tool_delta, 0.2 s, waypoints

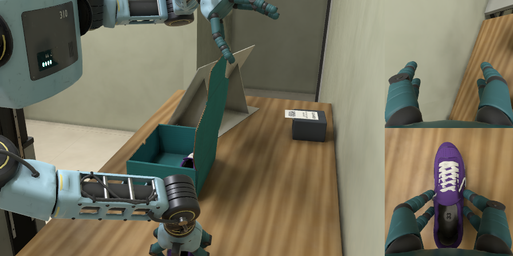R -20 596 716, 1 89 46, 99 5 -13, 50, tips 19 -33 130, 19 33 131, -19 33 131, -19 -34 131. L 125 178 922, 65 55 -53, -70 71 -13, 112, tips 19 66 131, 19 -66 131, -19 -66 131, -19 66 131. Base. Camera 636, 0 40 92, 100 -1 0

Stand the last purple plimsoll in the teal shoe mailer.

R501500498499500500485t500517496i500473492m500473492r500527493 L500500500499501500500 B500500500
